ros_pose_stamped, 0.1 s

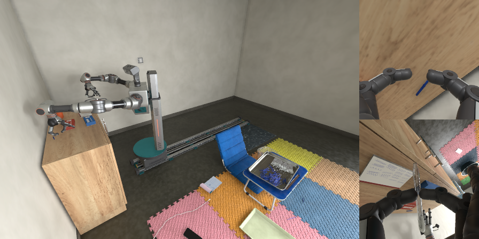R 551 -72 948, -17 52 -84, -94 18 31, 1, tips 0 -11 129, 23 78 145, 0 8 131, -23 78 145. L 648 506 854, -1 0 -100, 53 85 -1, 19, tips 0 20 129, 23 -102 129, 0 -17 131, -23 -102 129. Base. Camera -72 1703 1501, -17 -87 -46, -98 20 -2
right_pose: {position: {x: 0.5514, y: -0.0725, z: 0.9476}, orientation: {x: -0.581, y: 0.762, z: 0.270, w: 0.091}}
right_gripper: {position: 0.0013}
right_thumb: {thumb_x: 0.0000, thumb_y: -0.0115, thumb_z: 0.1289}
right_index: {index_x: 0.0230, index_y: 0.0777, index_z: 0.1454}
right_middle: {middle_x: 0.0000, middle_y: 0.0075, middle_z: 0.1307}
right_ring: {ring_x: -0.0230, ring_y: 0.0776, ring_z: 0.1447}
left_pose: {position: {x: 0.6485, y: 0.5063, z: 0.8536}, orientation: {x: -0.274, y: -0.962, z: 0.003, w: 0.004}}
left_gripper: {position: 0.0193}
left_thumb: {thumb_x: 0.0000, thumb_y: 0.0196, thumb_z: 0.1287}
left_index: {index_x: 0.0230, index_y: -0.1025, index_z: 0.1290}
left_middle: {middle_x: 0.0000, middle_y: -0.0174, middle_z: 0.1306}
left_ring: {ring_x: -0.0230, ring_y: -0.1025, ring_z: 0.1290}
base: {forward: 0.0000, left: 0.0000, turn_left: 0.000}

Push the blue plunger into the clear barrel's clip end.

right_pose: {position: {x: 0.5514, y: -0.0725, z: 0.9477}, orientation: {x: -0.581, y: 0.762, z: 0.270, w: 0.091}}
right_gripper: {position: 0.0000}
right_thumb: {thumb_x: 0.0000, thumb_y: -0.0002, thumb_z: 0.1212}
right_index: {index_x: 0.0230, index_y: 0.0782, index_z: 0.1447}
right_middle: {middle_x: 0.0000, middle_y: -0.0125, middle_z: 0.1152}
right_ring: {ring_x: -0.0230, ring_y: 0.0783, ring_z: 0.1444}
left_pose: {position: {x: 0.6600, y: 0.5184, z: 0.8332}, orientation: {x: -0.274, y: -0.962, z: -0.001, w: 0.002}}
left_gripper: {position: 0.0194}
left_thumb: {thumb_x: 0.0000, thumb_y: 0.0194, thumb_z: 0.1287}
left_index: {index_x: 0.0230, index_y: -0.1033, index_z: 0.1293}
left_middle: {middle_x: 0.0000, middle_y: -0.0170, middle_z: 0.1302}
left_ring: {ring_x: -0.0230, ring_y: -0.1033, ring_z: 0.1293}
